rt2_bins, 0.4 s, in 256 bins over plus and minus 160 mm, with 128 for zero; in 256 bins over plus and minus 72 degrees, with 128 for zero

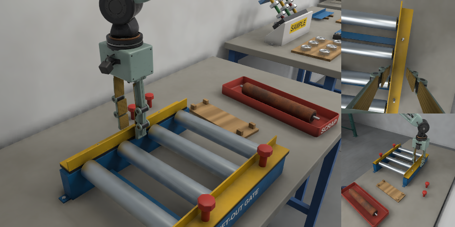R 845 511 110, 0 0 -100, 100 1 0, 61. Base. Camera 224 1004 611, 59 -62 -51, -73 -69 -1

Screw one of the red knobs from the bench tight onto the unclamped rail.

0 129 127 151 128 128 128 166 128 128 128
